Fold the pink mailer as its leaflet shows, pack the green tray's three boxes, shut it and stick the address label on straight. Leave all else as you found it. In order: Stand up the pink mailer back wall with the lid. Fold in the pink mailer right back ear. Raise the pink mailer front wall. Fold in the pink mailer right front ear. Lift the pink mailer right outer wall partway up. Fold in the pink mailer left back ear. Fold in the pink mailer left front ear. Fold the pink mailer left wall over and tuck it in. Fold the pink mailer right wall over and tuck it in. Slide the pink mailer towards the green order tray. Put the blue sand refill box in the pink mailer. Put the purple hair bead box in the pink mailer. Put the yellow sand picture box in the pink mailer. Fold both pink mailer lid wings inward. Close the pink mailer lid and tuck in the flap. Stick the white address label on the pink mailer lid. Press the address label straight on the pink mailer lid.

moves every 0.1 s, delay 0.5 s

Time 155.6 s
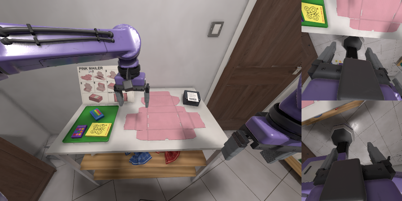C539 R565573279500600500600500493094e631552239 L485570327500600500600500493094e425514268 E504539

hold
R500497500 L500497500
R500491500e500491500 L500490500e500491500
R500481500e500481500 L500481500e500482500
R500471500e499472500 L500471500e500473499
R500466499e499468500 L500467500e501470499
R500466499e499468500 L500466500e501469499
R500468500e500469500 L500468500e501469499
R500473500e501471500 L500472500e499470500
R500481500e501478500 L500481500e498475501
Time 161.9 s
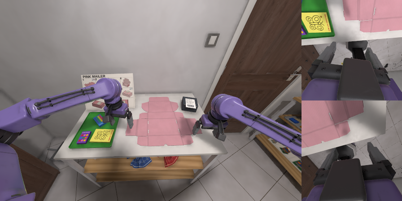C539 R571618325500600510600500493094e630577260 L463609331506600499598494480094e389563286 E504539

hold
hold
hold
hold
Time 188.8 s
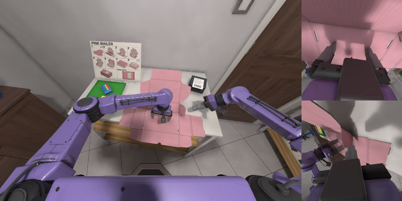C552 R567632336429570510569572491000e634583252 L518650329500600500598500480094e437590307 E500552

R504500497500501500500 L498500509 B492500493
R504499496 L496500512500499500500 B490500491
R504500497 L495500515 B488500489
R504500497500501500500 L493500518500498500500 B487500488
R504500498 L492499520500498500500 B485500488
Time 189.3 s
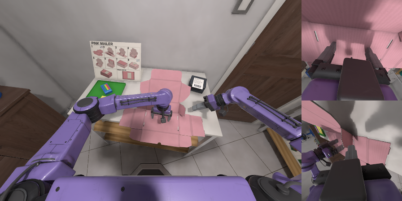C552 R567632336429570510569572491000e634583252 L518650329500600500598500480094e437590306 E500552

R503500498500501500500 L490499522500497500500e499501500 B484500487
R503500498500501500500 L488500523500497500500e499502500 B483500486
L487500523501497500500e498502500 B484500486
R502500499 L486501524501497500500e497501500 B484500486
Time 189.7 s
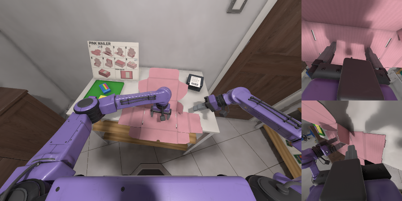C552 R568632335429570510569572490000e634582251 L517651333500600500598500481094e437591306 E500552

L485500523501496500500e497500500 B484500486
L485500523500496500500 B484500486
L485500521500496500500 B485500488
R499500501 L485500519500497500500 B487500489
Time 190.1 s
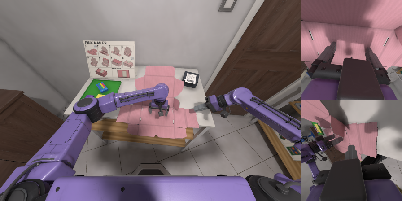C552 R569632335429570511569572490000e635581250 L514650339500600499599500483094e437590307 E500552

R497500502 L485501517500497500500 B489500491
R496500503 L486500515500497500500 B491500492
R496500503500499500500 L487500512500497500500 B492500494
R496500502 L489500508 B495500496
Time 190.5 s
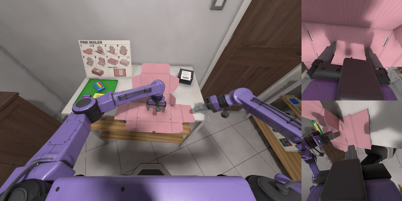C552 R570632334429570511569572489000e635580249 L510650346500600500599500487094e436590306 E500552

R495500502 L490500505500498500500 B497500498
R495501503500499500500 L492500503
R495501503 L493501502500499500500
R496500502500499500500 L495500500e496504499
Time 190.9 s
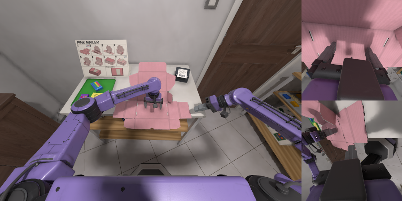C552 R569632335429570511569572489000e634581250 L505651352500600500600500490094e435590306 E500552

R497499501500499500500
hold
hold
hold
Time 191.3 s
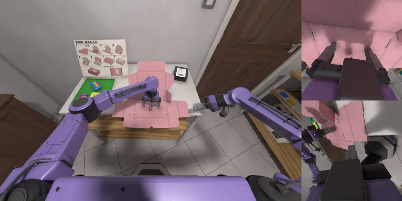C552 R568632336429570510569572490000e634582251 L502651354500600500600500493094e433590306 E500552

R500500500
L500500500
hold
hold
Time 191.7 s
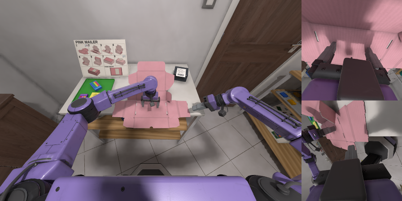C552 R567632336429570510569572491000e634582252 L501650354500600500600500493094e432590306 E500552

R488504481500496512500 L489503495
R477508461501493524500 L480506491
R468512444501490534500 L479511491
R466513439502490538500 L486514493
R467517440502492538500 L494512497
R470523444502496536500
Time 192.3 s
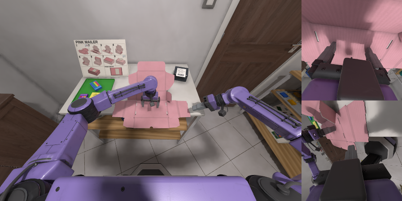C552 R567632336429569510569572491000e634583252 L501650354500600500600500493094e432590306 E500552

R474533451502502532500
R477542460502508527500
R474548475502512522500e492539502
R468550490501513517500e486551506
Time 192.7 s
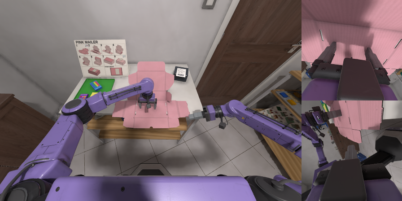C552 R558636321410543502543590498000e635581248 L496652352500600501600500493094e426591306 E500552

R460543510500513513500 Le500509498
R454533526500511508500
R452517539500508505500
R453503545
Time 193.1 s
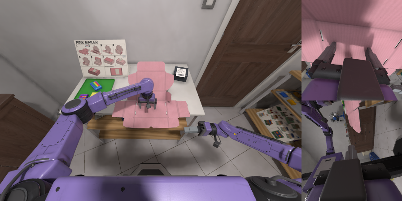C552 R549647305400507505507600500000e634588247 L496652352500600501600500493094e426591306 E500552

R465496537
hold
hold
hold
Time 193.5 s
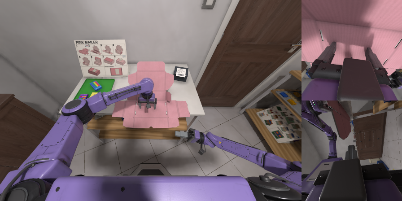C552 R538658308401496516495600500000e629601249 L496652352500600501600500493094e426591306 E500552

hold
hold
hold
hold
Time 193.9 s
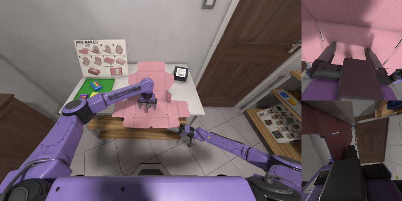C552 R528658318402494519494600501000e623610256 L496652352500600501600500493094e426591306 E500552

R499500503
hold
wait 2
R500501502
hold
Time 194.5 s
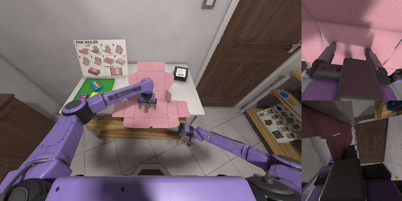C552 R528658318402495519495600501000e623610256 L496652352500600501600500493094e426591306 E500552

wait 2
R499491500
R499481499
R499474500
R500472501500499499500
R499472505500499497500
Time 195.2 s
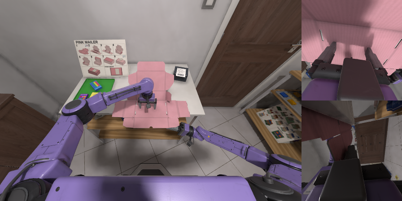C552 R528658319402495519495600501000e623610256 L496652352500600501600500493094e426591306 E500552

R500470509500499494500
R500470514501500490500
R500471520501500488500
R499475526501500487500
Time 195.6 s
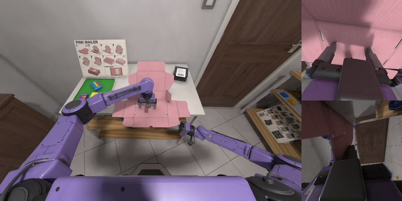C552 R528653318402495519495600500000e625608256 L496652352500600501600500493094e426591306 E500552

R499480531500500488500
R499486532500500490500
R500491532500501491500
R500498531500501491500
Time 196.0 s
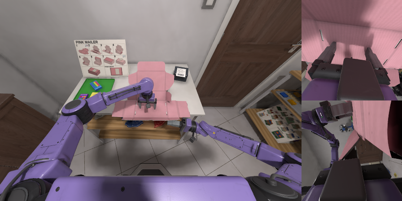C552 R528645321402503519503600500000e628601256 L496652352500600500600500492094e426591306 E500552

R500502530500501492500e494501515
R500505528500501493500
R501508526500501494500
R501508519
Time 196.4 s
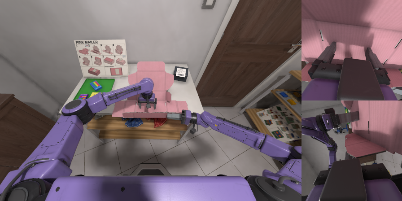C552 R527639329403515518515599500000e629596259 L496652352500600500600500493094e426592306 E500552

R501506511500501498500
R500501496500501502500
R500496482500501506500
R500497470500501509500
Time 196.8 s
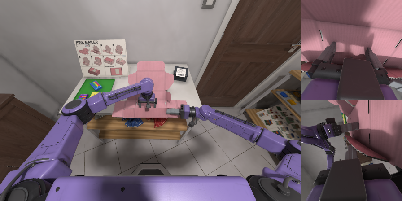C552 R527638336404523518523597500000e627595264 L496652352500600501600500493094e426592306 E500552

R500503463499500512500
R500512460500500515500
R502520460499498515500
R511520467498490504500
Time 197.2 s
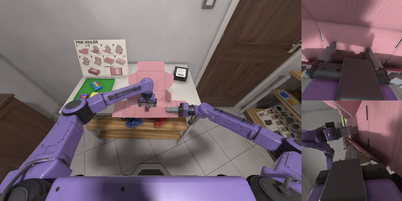C552 R527639339405524519525597501000e626596266 L496652352500600501600500493094e426592306 E500552

R523516478497482489500
R529512489496481473500
R530511496496485461500e507470503
R527511501497492455500
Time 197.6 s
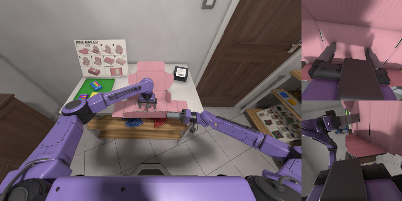C552 R527639327402512519512599501000e629596260 L496652352500600501600500493094e426592306 E500552

R525509506499498455500
R524503516500502465500
R522496526501502478500
R516490535500502488500
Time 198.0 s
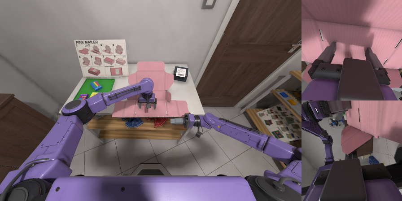C552 R533644320402522503522598501000e630594258 L496652352500600501600500493094e426592306 E500552

R508487540500500492500
R496486541500500493500
R485486540500500493500e484506534
R475488535
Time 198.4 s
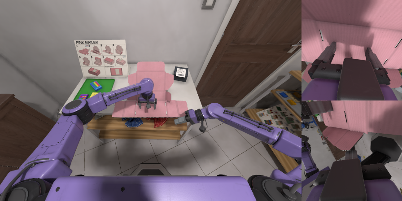C552 R541646321420560499560580501000e632586258 L496652352500600501600500493094e426592306 E500552

R469490528500501497500
R467493519500501498500
R468496512
R471499506
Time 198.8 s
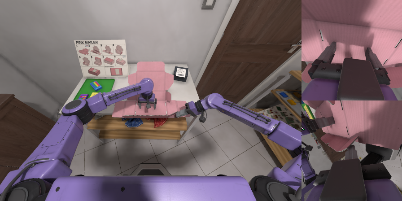C552 R543643332426568499568574501000e630586264 L496652352500600501600500493094e426592306 E500552

R474501502
R478501499
R481502497
hold
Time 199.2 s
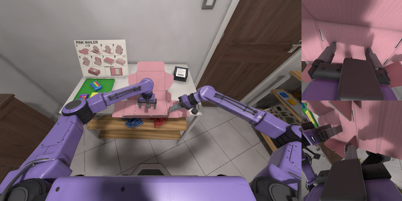C552 R533639341429571500571571500000e623588276 L496652352500600501600500493094e426592306 E500552

hold
R504501503e501505497
R513500505e504503494
R522500506
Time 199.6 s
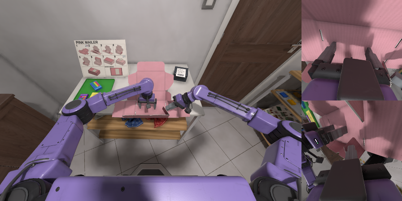C552 R526639341430571500571570500000e621588280 L496652352500600501600500493094e426592306 E500552

R528501503
R534503497
R538505491500500501500
R530505490
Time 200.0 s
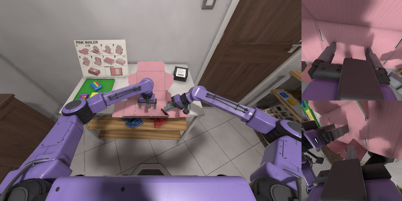C552 R525639340429571500571571500000e620588280 L496652352500600501600500493094e426592306 E500552

hold
R507502498
hold
hold
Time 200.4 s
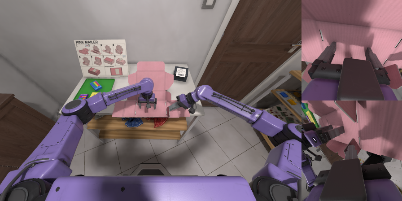C552 R535639340429571500571571500000e624587274 L496652352500600501600500493094e426591306 E500552

hold
R523493493500501507514
R545486483501502515526
R556488471502503530500
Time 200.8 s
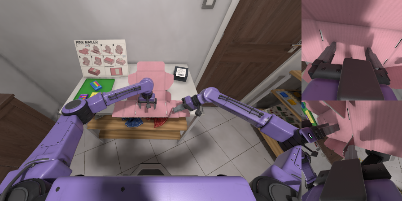C552 R540640338429570500570571500000e627586271 L496652352500600501600500493094e426592306 E500552

R553496463503506543508
R543509463507517549500
R536520467510530547500
R529536475510541537500
R522550482508545525500
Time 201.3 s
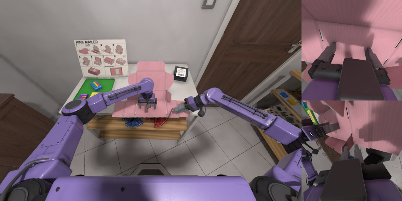C552 R545638336425566501566575500026e629585266 L496652352500600500600500493094e427591305 E500552

R512547497504537514500
R503534512
R494518526
R488507535
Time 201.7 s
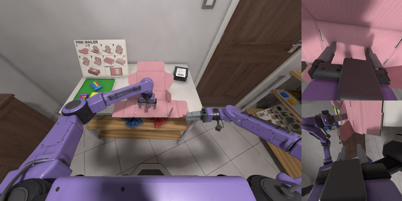C552 R558638324404526513526597499034e635582249 L496652352500600501600500493094e426591306 E500552

R485503538e493520516
R486499536
R489489526
R493476516500501499500
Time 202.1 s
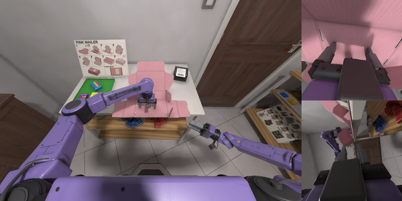C552 R563651321414503551503600500034e635585246 L496652352500600501600500493094e426592306 E500552

R495467508500501495500
R493462506500499491503
R488459510499491487500
R482457515498482485504
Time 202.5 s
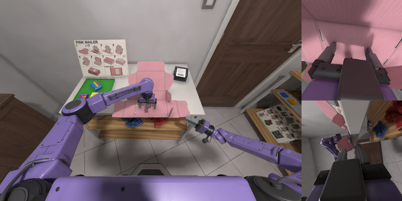C552 R560652331415502553503600500034e633591250 L496652352500600501600500493094e426592306 E500552

R476457519495473483500
R470458521493468481504
R464463518490466480500
R459469513488466478500
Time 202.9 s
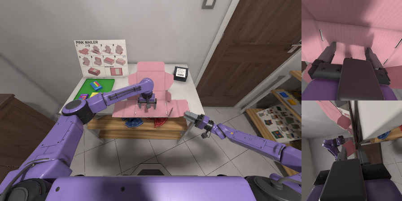C552 R558644335416506554507600500037e634587249 L496652352500600501600500493094e426592306 E500552

R455477507489475472500e478494557
R452484503492485466500e478485551
R450491502496494462500e478479545
R450496502499499462500
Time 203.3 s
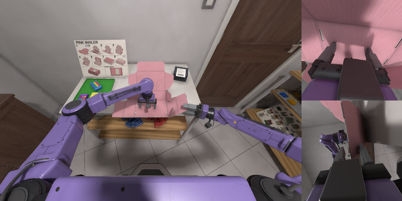C552 R551631339408520533522598501046e633584253 L495652352500600501600500493094e426592306 E500552

R454502502500501465500
R460505502501501469500
R473505502501501478500
R486504503
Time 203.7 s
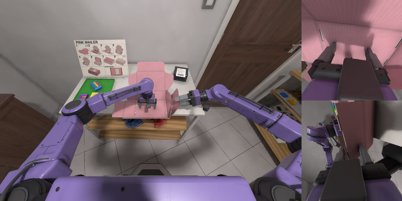C552 R538622342411546501546589501046e628582270 L496652352500600500600500493094e426592305 E500552

R508501504500501496500
R528501506500500502497e513505486
R548505506e523509474
R559513505500500503488e525511469
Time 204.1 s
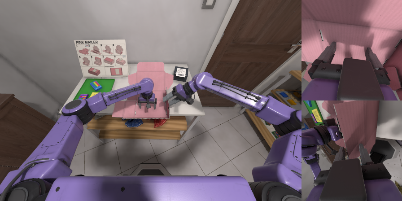C552 R524622342435576499576565501046e619575284 L496652352500600501600500493094e426592306 E500552

R561520504e523511469
R557526502
R542523502499500502500
R528517501499500503467
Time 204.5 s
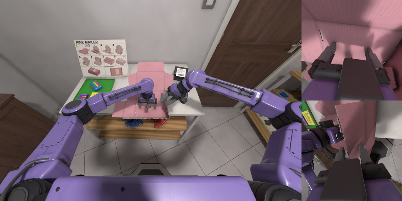C552 R525622342443582500582557501043e619573284 L496652352500600501600500493094e426592306 E500552

R514510502
hold
hold
R500501502
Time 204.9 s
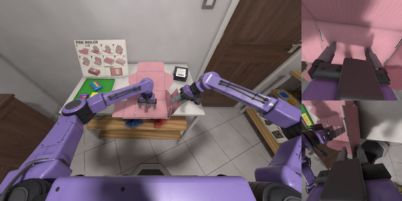C552 R541626343441581500581559501032e624575277 L496652352500600501600500493094e426592306 E500552

R500501502500500500500
hold
hold
hold
